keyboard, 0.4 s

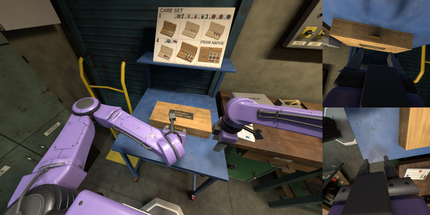R 246 444 234, 0 100 0, 26 0 97, 44. L 70 451 308, 21 63 75, -97 0 26, 72. Base. Camera 1412, 0 69 72, 100 0 0

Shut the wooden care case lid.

L> r1
